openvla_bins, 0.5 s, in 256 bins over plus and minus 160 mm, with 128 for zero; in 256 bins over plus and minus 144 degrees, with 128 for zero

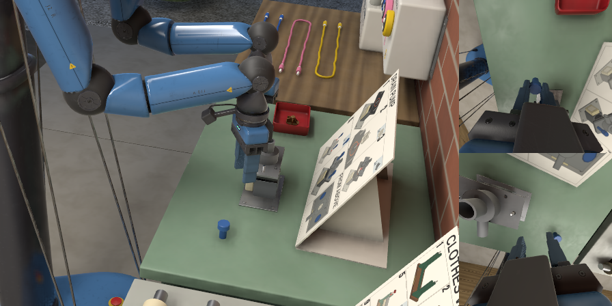R 34 36 1355, -8 84 54, 30 53 -79, 44. L 61 -78 1579, -7 84 54, 94 23 -24, 24. Base. Camera 1717, 8 -84 -53

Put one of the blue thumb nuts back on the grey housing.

96 192 104 130 113 118 119 150 123 64 131 92 105 0 128 128 128
